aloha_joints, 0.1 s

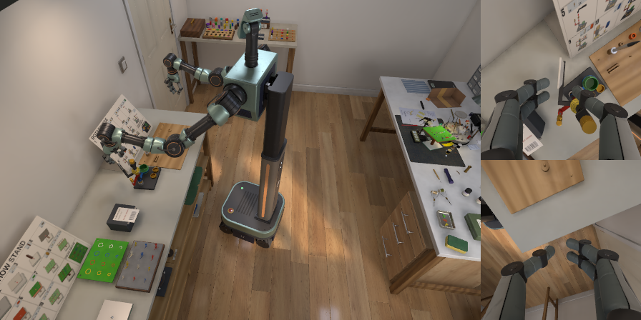R joints 52 -10 55 -6 -107 11, 651 -150 210, 0 0 -100, 99 -10 0, 17, tips 0 -18 146, 12 16 147, -12 16 147. L joints 43 37 61 38 -97 50, 615 515 235, 23 -11 -97, -42 -91 0, 34, tips 0 26 146, 12 -25 147, -12 -25 147. Torso joints 855. Base. Camera -391 1206 1384, 26 -61 -75, -92 -39 0
[0.752, 0.651, 1.068, 0.666, -1.698, 0.866, 0.27, 0.000, 0.026, 0.146, 0.012, -0.025, 0.147, -0.012, -0.025, 0.147, 0.900, -0.168, 0.968, -0.112, -1.865, 0.198, 0.13, 0.000, -0.018, 0.146, 0.012, 0.016, 0.147, -0.012, 0.016, 0.147, 0.855, 0.000, 0.000, 0.000]

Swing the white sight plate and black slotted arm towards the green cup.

[0.809, 0.603, 0.971, 0.616, -1.646, 0.807, 0.27, 0.000, 0.026, 0.146, 0.012, -0.025, 0.146, -0.012, -0.025, 0.147, 0.895, -0.170, 0.980, -0.114, -1.871, 0.198, 0.14, 0.000, -0.018, 0.146, 0.012, 0.017, 0.147, -0.012, 0.017, 0.147, 0.855, 0.000, 0.000, 0.000]
